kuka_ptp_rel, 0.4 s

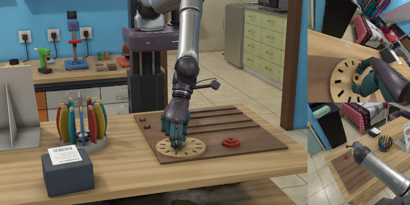R joints -15 79 -32 58 13 18 39, 756 -60 30, 0 0 -100, 82 -57 0, 38, tips 15 19 124, 23 73 125, 7 72 125, -10 40 66, -22 39 59. Torso joints 830. Base. Camera 1966 -395 561, -93 20 -30, 21 98 -3

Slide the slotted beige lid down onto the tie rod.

PTP_REL {A1 0.02, A2 0.03, A3 0.00, A4 -0.06, A5 0.00, A6 0.03, A7 0.00}
GRIP(16.7)
SET_thumb({thumb_x -0.4, thumb_y 2.6, thumb_z 0.2})
SET_index({index_x 0.0, index_y -4.4, index_z 0.0})
SET_middle({middle_x 0.0, middle_y -6.5, middle_z -0.1})
